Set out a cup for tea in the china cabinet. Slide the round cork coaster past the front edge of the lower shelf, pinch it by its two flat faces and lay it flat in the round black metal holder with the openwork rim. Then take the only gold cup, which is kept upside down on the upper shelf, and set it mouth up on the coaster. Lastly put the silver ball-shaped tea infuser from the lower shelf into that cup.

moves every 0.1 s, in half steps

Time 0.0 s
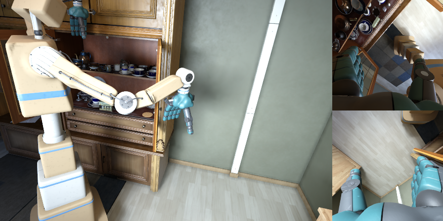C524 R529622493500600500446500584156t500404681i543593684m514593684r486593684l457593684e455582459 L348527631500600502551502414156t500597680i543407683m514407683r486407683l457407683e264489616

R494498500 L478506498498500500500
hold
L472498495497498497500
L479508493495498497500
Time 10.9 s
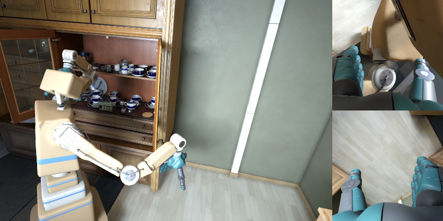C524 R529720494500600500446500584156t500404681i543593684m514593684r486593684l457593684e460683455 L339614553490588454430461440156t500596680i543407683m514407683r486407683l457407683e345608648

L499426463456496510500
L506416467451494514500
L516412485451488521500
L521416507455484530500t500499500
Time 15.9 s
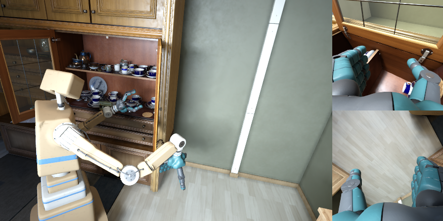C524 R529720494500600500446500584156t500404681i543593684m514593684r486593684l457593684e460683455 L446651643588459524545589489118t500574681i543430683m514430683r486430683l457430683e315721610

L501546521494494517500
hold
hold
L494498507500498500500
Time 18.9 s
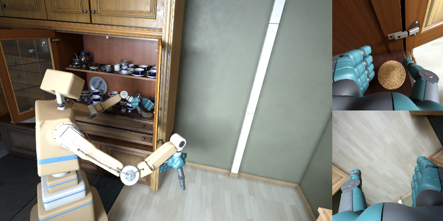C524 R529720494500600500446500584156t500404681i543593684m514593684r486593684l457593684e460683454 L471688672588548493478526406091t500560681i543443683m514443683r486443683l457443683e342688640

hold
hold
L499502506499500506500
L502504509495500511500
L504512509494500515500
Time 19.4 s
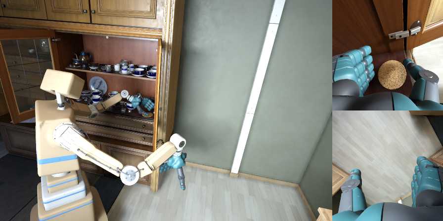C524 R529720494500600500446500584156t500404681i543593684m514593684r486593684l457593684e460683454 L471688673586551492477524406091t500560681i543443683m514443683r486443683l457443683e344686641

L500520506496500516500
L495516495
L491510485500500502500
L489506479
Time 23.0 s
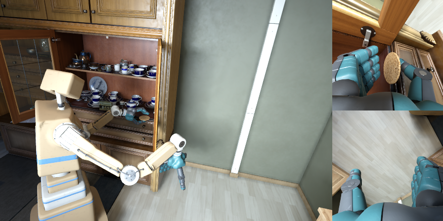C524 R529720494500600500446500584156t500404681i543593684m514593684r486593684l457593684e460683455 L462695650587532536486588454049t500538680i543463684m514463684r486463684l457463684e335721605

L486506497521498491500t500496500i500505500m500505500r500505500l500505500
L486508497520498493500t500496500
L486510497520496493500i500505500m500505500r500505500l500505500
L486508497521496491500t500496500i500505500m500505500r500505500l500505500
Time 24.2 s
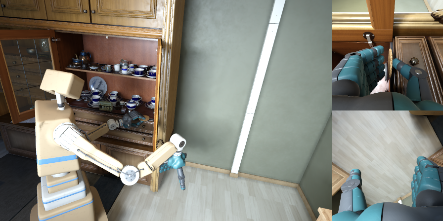C524 R529720494500600500446500584156t500404681i543593684m514593684r486593684l457593684e460683455 L456699647587496549504600501019t500525680i543480683m514480683r486480683l457480683e325730581

Lt500496499
Lt500492497i500503499m500503499r500503499l500503499
Lt500496500i500503500m500503500r500503500l500503500
Li500504500m500504500r500504500l500504500
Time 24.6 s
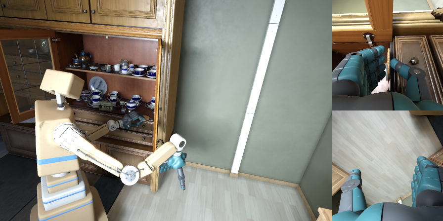C524 R529720494500600500446500584156t500404681i543593684m514593684r486593684l457593684e460683455 L456699647587495549504600503011t500520679i543483683m514483683r486483683l457483683e325730580

Lt500498502i500503501m500503501r500503501l500503501
Lt500497501i500504501m500504501r500504501l500504501
Lt500496500i500504500m500504500r500504500l500504500
Lt500495500i500506500m500506500r500506500l500506500
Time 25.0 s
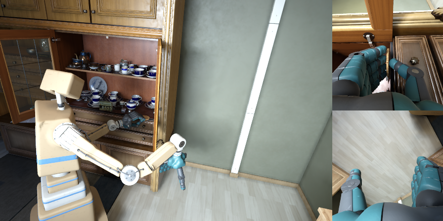C524 R529720494500600500446500584156t500404681i543593684m514593684r486593684l457593684e460683455 L456699647587495549504600503005t500518680i543487684m514487684r486487684l457487684e325730580

Lt500498500i500506500m500506500r500506500l500506500
Lt500494498i500502499m500502499r500502499l500502499
Lt500487493i500504497m500503497r500503497l500504497
Lt500481491i500506496m500505496r500505496l500505496
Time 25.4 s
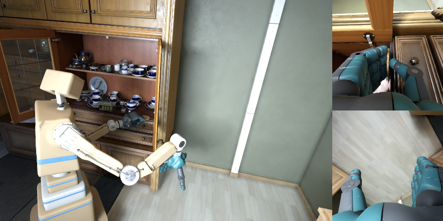C524 R529720494500600500446500584156t500404681i543593684m514593684r486593684l457593684e460683455 L456699647587495549504600503002t500517680i543489684m514489684r486489684l457489684e326730580

Lt500483492l500506497
Lm500507497r500507497l500507497
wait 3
R496496501 L495500503
R496486501500500498500e505482514 L495488503500500498500e526488494
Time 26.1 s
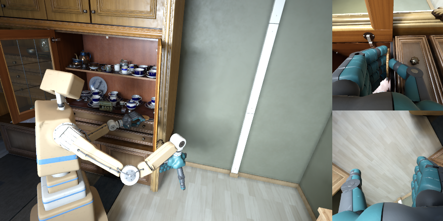C524 R529720494500600500446500584156t500404681i543593684m514593684r486593684l457593684e460683455 L456699647587495549504600503000t500515679i543489683m514489683r486489683l457489683e325730580

R496468501e502464515 L495470503e527470492
R496452499e502446517 L496454501e529456493
R496446501e503440519 L496450501e531450493
R496450501e503442521 L498454501e531452493
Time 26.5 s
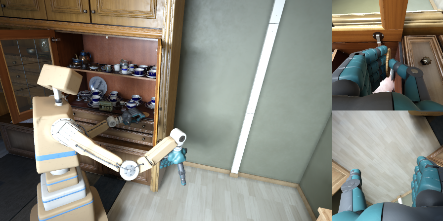C524 R529709493501600500446500584156t500404681i543593684m514593684r486593684l457593684e460675455 L456689647587494549505600503000t500515679i543489683m514489683r486489683l457489683e325723580

R495458503e503446521 L499460504e531452491
R496474501e499452520 L497474503e526454488
Re501468519 L496492501e524470486
L496504501
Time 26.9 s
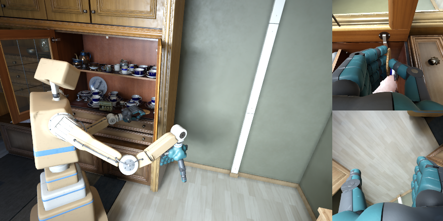C524 R529705493500600500446500584156t500404681i543593684m514593684r486593684l457593684e459667456 L456684647587494549505600503000t500515679i543489683m514489683r486489683l457489683e325714580

hold
hold
hold
L484500521497500505500
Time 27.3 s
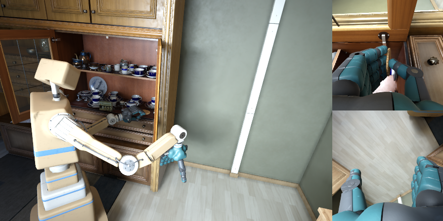C524 R529705494500600500446500584156t500404681i543593684m514593684r486593684l457593684e458668456 L456684647587495549505600503000t500515679i543489683m514489683r486489683l457489683e325715580

L470500544495498513500
L451494564494494523500
L433486570492488531500
R496498501 L414470555491480529500
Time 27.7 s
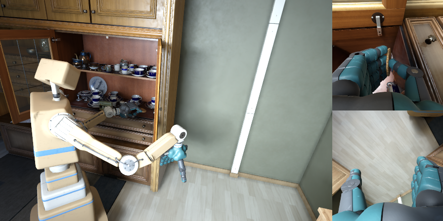C524 R529705494500600500446500584156t500404681i543593684m514593684r486593684l457593684e458668456 L447683658585510552489599498000t500515679i543489683m514489683r486489683l457489683e317711596

L400458535490472522500
L396454521492468516500
L397452517491464510500
L397456525492460506500
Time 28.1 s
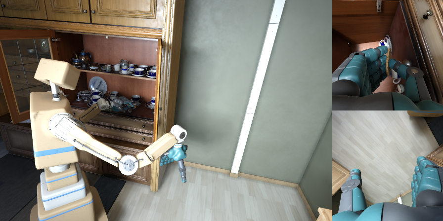C524 R529705494500600500446500584156t500404681i543593684m514593684r486593684l457593684e459668456 L424673663568526568477596486000t500515679i543489683m514489683r486489683l457489683e310706607

L398458538493456502500
L401468556491454502500
L407476567491452502500
L414484577489448501500
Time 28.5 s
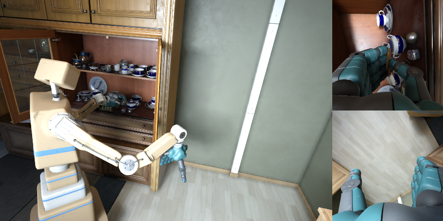C524 R529705494500600500446500584156t500404681i543593684m514593684r486593684l457593684e459668456 L404667675543533584482594473000t500515679i543489683m514489683r486489683l457489683e308699618

L424494580487448503500
L441502570487456503500
L456506553489468501500
L474504531494482500500
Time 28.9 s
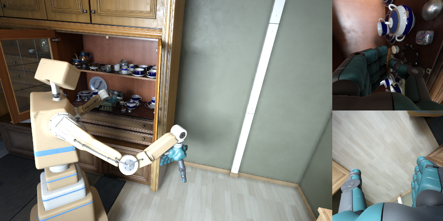C524 R529705494500600500446500584156t500404681i543593684m514593684r486593684l457593684e459668456 L394667687518541589490591460000t500515679i543489683m514489683r486489683l457489683e312691628

L486502513
L492502506500498500500
hold
L494504507
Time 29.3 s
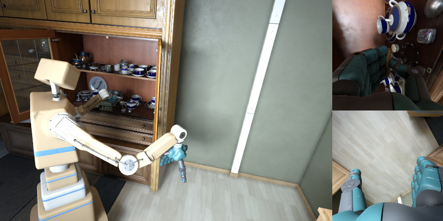C524 R529705494500600500446500584156t500404681i543593684m514593684r486593684l457593684e458668456 L393667688516542589490591460000t500515679i543489683m514489683r486489683l457489683e312690629

L493518513492498498500
L491532520483496496500
L489544526477494492500
L489550528475494492500
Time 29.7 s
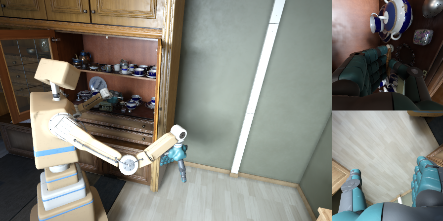C524 R529705494500600500446500584156t500404681i543593684m514593684r486593684l457593684e459668456 L393675691515552584494585448000t500515679i543489683m514489683r486489683l457489683e310687632

L490544522479496495500
L492534515486500497500
L494530507
L493526504t500489496i500505498m500505498r500506498l500506498
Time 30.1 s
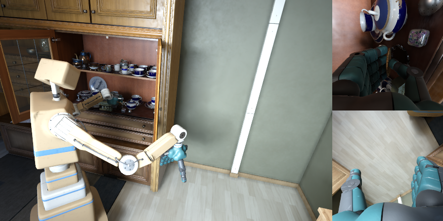C524 R529705494500600500446500584156t500404681i543593684m514593684r486593684l457593684e458668456 L392682693515559579496581441000t500515679i543489683m514489683r486489683l457489683e307684634

L495514505t500496498i500502499m500502499r500502499l500502499
L494500507t500501500i500499500m500499500r500499500l500499500
L494494509t500501500i500499500m500499500r500499500l500499500
L494492507t500502500i500498500m500498500r500498500l500498500
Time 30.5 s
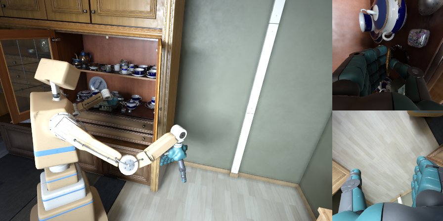C524 R529705494500600500446500584156t500404681i543593684m514593684r486593684l457593684e459668456 L392682694515559579496581441004t500517680i543488683m514488683r486488683l457488683e306685634

L498486501t500502500i500498500m500498500r500498500l500498500
L500480494t500505500i500495500m500494500r500494500l500495500
L503486486t500506500i500495500m500494500l500495500
L504502483i500496500l500496500
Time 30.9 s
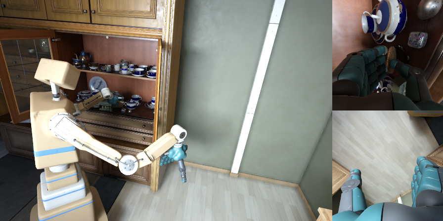C524 R529705494501600500446500584156t500404681i543593684m514593684r486593684l457593684e459668456 L394679691516559579496581441013t500521680i543483683m514483683r486483683l457483683e309684634

L506516485t500502501i500498500l500498500
L507526489i500499500r500499500l500499500
L507530489
L504532491
